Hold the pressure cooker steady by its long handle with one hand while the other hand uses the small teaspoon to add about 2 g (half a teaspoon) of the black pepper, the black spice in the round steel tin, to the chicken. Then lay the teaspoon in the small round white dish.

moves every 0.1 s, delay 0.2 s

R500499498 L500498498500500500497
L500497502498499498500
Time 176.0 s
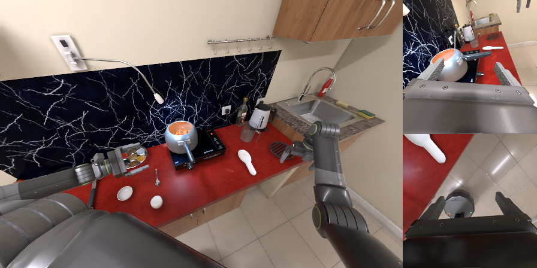C543 R612636341500600500592500462110e594606274 L434624347580517557550534420110e364573260

L500495509494497495489
R501500499 L499490521487494491500
R501500499 L498486532481492486491
L498481538478490482500
L497478540477489480492
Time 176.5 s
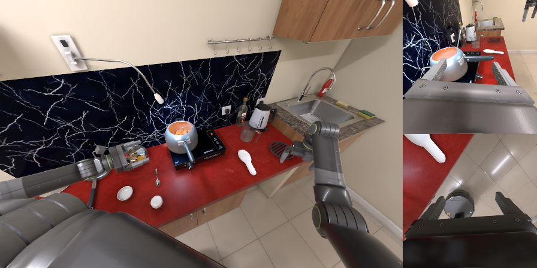C543 R612636341500600500592500462110e594606275 L434622355578517560557517420092e365574264

L496475539477488479500
L496472537478488478492
L496470536479488477500
L494468535480488477491
L491468535482487477500
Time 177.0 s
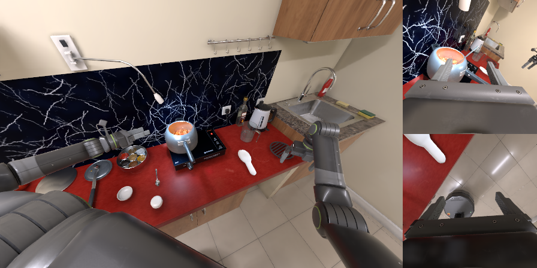C543 R612636341500600500592500462110e594606274 L432611375572516567568465435074e367573275

L487471535483484478495
L485481526487486485500
L486493513494490495500
L488501504497492500500
L489503501498493502500
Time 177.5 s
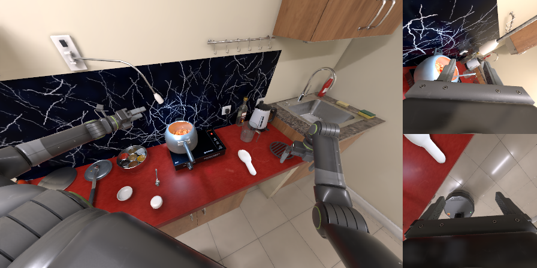C543 R612636341500600500592500462110e594606274 L425596395558514580558423472060e369571284

L489503501498493503500
L489503501498493502500
L489503501498494502500
L488501502499493502500
L487501502499493502500
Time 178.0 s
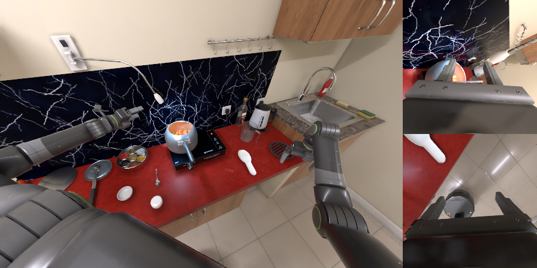C543 R612636341500600500592500462110e594606274 L419599399546519586563424483060e369571284

L487505499497493502496
Re500498502 L484506499496492503500
L481505500496490503500
L480505498497490503500
L480506498497490503500
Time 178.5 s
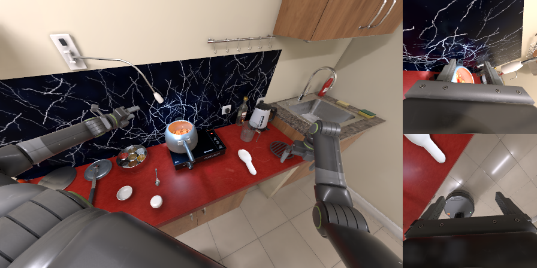C543 R612635341500600500592500462110e594607274 L411602403533526591568427496060e369571285

L480505500497489502496
L478506500495485495500
L474508499493479486496
L474508499493477479500
L478507499494477474496
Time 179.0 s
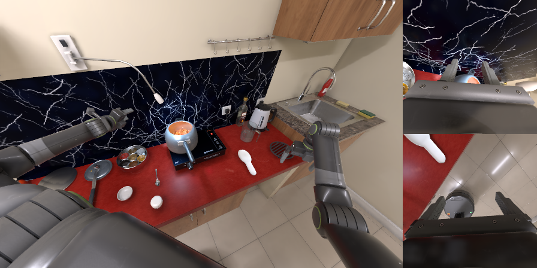C543 R612636341500600500592500462110e594606274 L401606404514532594566427515052e369572285

L481506498495478473500
L482506497497477473497
L482506497498477474500
L483506496498477474496
L484507495499476474500
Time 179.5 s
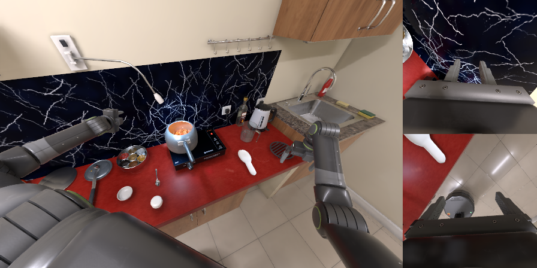C543 R612636341500600500592500462110e594606274 L387612405489543590507410543041e370574286

L484508494499476475497
L485509493500476475500
L486508492500475475496
L486509491500475476500
L487510490501474477496
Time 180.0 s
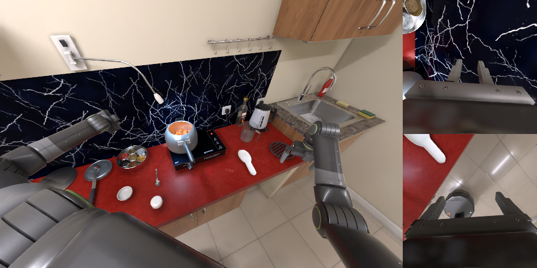C543 R612636341500600500592500462110e594606274 L378617403474553580446423533030e372577288

L488509490502473477500
L489509489502473478497
L490509487501473479500
L491509486502472480496
L491508485502471480500
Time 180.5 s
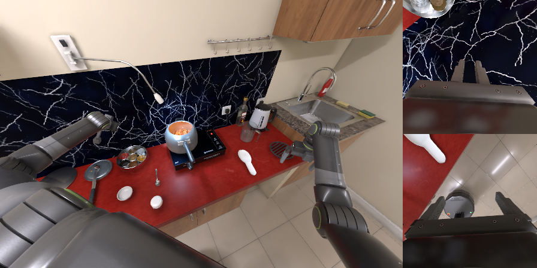C543 R612636341500600500592500462110e594606274 L372622399464565567412452499023e374579290

L492507485502471481496
L494506485503470483500
L495507486503470484500
L497505488503476487500
L498503491502483491500
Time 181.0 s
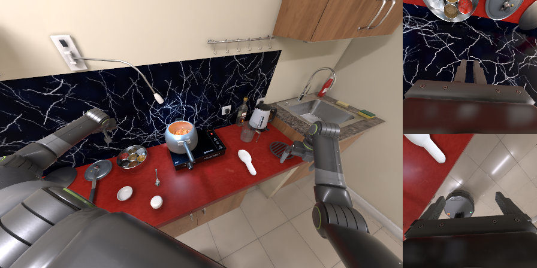C543 R612636341500600500592500462110e594606274 L367628391458578546419489443015e375580293

L499500494501491495500
L500499497
hold
hold
hold
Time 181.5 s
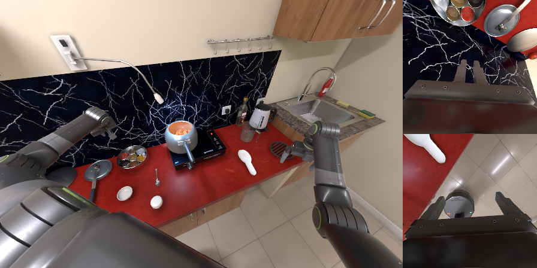C543 R612636341500600500592500462110e594606274 L366630388458582539432500426015e376581294

hold
hold
L501497496
hold
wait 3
R500502498 L501501498
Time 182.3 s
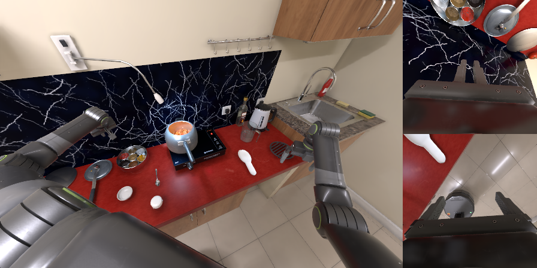C543 R612636341500600500592500462110e594606274 L366629388458582539432500427015e375580294

R500507498e499505502 L501506498e503512503
R501512498e500512503 L500511498e503518503
R501517499e500516503 L500516498e503523503
R501520499e499518502 L501519499e503525503
R500525498e498520501 L501524498e504529502
R500524498e499520501 L500524498e504528502
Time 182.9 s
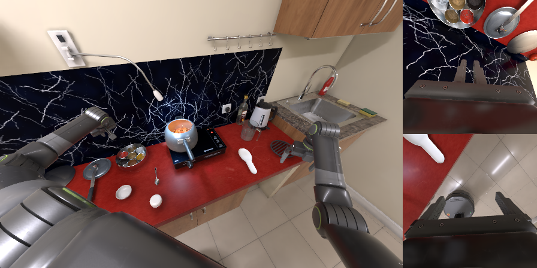C543 R612636341500600500592500462110e594606274 L366629388458582539432500427015e376580294

R500522498e499519502 L500521498e504527502
R500520499e499518502 L501519498e503525503
R500518499e500517503 L501517498e503523503
R501518499e500517502 L500518498e503524503
R501518498e500518502 L500517498e503523503
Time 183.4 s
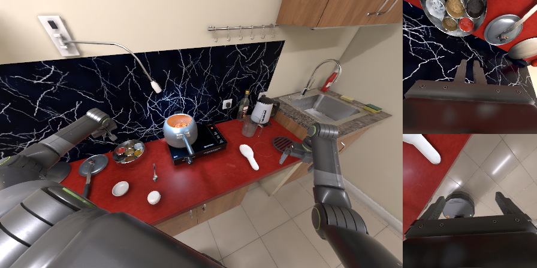C543 R612638341500600500592500462110e594607274 L366631388458582539432500427015e376582294

R500519498e500518502 L500518498e503524502
R500519498e500518502 L500518498e503524503
R500520498e500518502 L501519498e503525503
R501520499e500518502 L501519498e503525503
R501520499e500518502 L501519499e503525503
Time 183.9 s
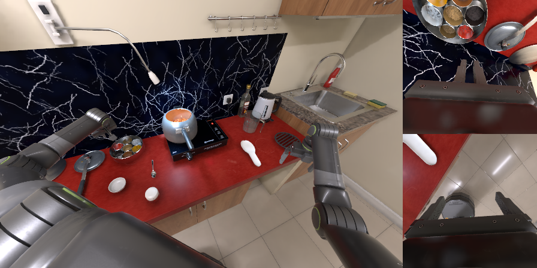C543 R612638341500600500592500462110e594607274 L366631388458582539432500427015e376582294

R501519499e500518502 L500518499e503524502
R500518498e500518502 L500517498e502523502
R500518498e500518502 L500518498e502523502
R500520498e499518502 L500519498e503525502
R500519499e500518502 L501518498e503524502
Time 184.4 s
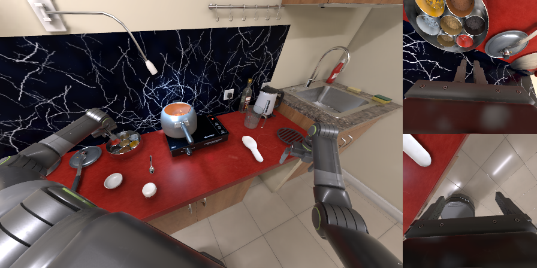C543 R612638341500600500592500462110e594608274 L366631388458582539432500427015e376583294

R500519499e500518502 L501518498e502524502
R501517499e500518503 L500516498e502522502
R501513498e501516503 L500512499e501519503
R500507498e500510503 L500507498
L501502498
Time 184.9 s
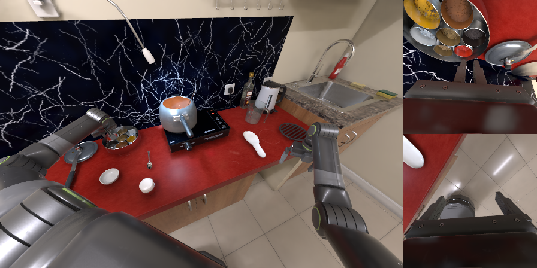C543 R612637341500600500592500462110e594608274 L366631388458582539432500427015e376582294

hold
R501501499
hold
L500499499
L500500499
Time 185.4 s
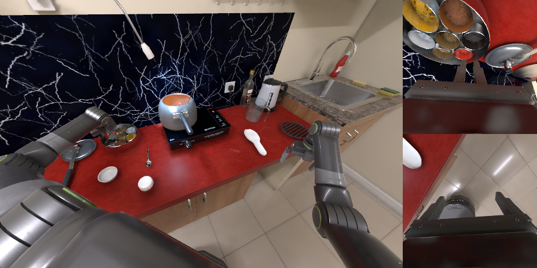C543 R612635341500600500592500462110e594606274 L366629388458582539432500427015e376580294

L499505498
L498511498501499500500
L496520498
R500500498 L495525498
L496524498
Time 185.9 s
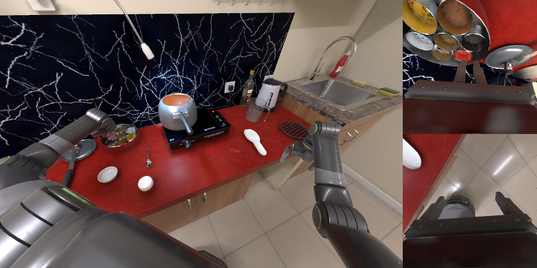C543 R612636341500600500592500462110e594606275 L366632388458582539432500426015e376582294

L498519498
L499514498
L500511498
L501509498
L501507499
